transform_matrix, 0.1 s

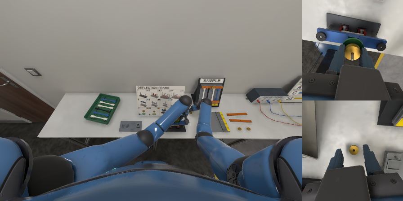R 604 -395 56, 30 7 -95, 25 -97 0, 46. L 452 -202 184, 0 0 -100, 0 -100 0, 34. Base. Head 0 54. Camera 104 0 897, 59 0 -81, 0 -100 0
right matrix: 0.922 0.248 0.297 0.604 0.236 -0.969 0.074 -0.395 0.306 0.002 -0.952 0.056; gripper: 0.046
left matrix: 1.000 -0.001 -0.005 0.452 -0.001 -1.000 -0.003 -0.202 -0.005 0.003 -1.000 0.184; gripper: 0.034
base: 0.000 0.000 0.000
head: 0.001 0.942

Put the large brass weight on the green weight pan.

left matrix: 1.000 -0.001 -0.004 0.452 -0.001 -1.000 -0.004 -0.202 -0.004 0.004 -1.000 0.179; gripper: 0.000
